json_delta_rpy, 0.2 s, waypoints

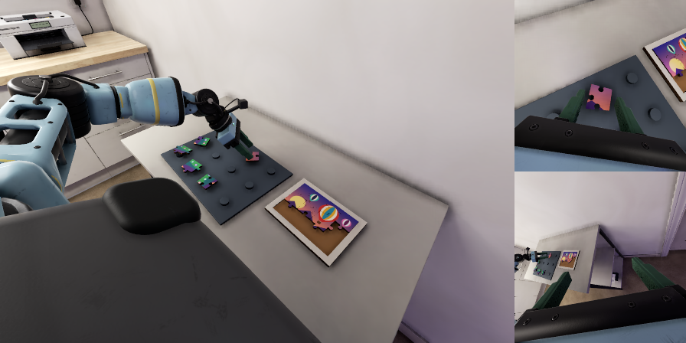R 360 -377 356, 62 46 -63, 31 -89 -34, 110. L 550 464 50, 42 -42 -80, -70 -71 0, 54. Base. Head 44 45. Camera 169 57 501, 51 49 -71, 70 -72 0

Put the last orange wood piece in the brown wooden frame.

{"left": {"position": {"x": -0.2, "y": -0.2, "z": -2.2}, "rotation": {"roll": 0.0, "pitch": 0.0, "yaw": -0.1}}, "base": {"forward": -0.1, "left": 0.1, "turn_left": 0.0}}
